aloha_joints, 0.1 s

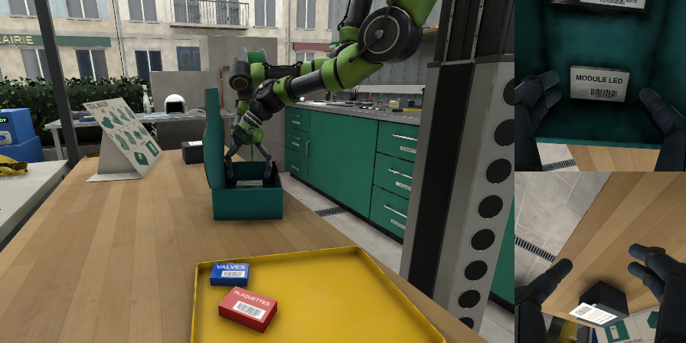R joints 4 4 85 -42 -100 -64, 486 -336 122, 14 -12 -98, 50 87 -4, 65, tips 0 -42 146, 12 41 147, -12 40 146. L joints -46 16 59 -40 -55 -122, 476 -86 56, 1 14 -99, 100 -5 0, 94, tips 0 56 145, 12 -55 147, -12 -55 146. Torso joints 808. Base. Camera 491 754 316, -5 -96 -29, -100 5 -2
[-0.806, 0.281, 1.036, -0.690, -0.959, -2.131, 0.74, 0.000, 0.056, 0.145, 0.012, -0.055, 0.147, -0.012, -0.055, 0.146, 0.061, 0.077, 1.492, -0.741, -1.743, -1.115, 0.52, 0.000, -0.042, 0.146, 0.012, 0.041, 0.147, -0.012, 0.040, 0.146, 0.808, 0.000, 0.000, 0.000]

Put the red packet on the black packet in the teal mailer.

[-0.776, 0.191, 1.317, -0.617, -1.118, -2.254, 0.75, 0.000, 0.056, 0.145, 0.012, -0.055, 0.147, -0.012, -0.055, 0.147, 0.061, 0.078, 1.492, -0.741, -1.743, -1.115, 0.52, 0.000, -0.042, 0.146, 0.012, 0.041, 0.146, -0.012, 0.041, 0.146, 0.808, 0.000, 0.000, 0.000]
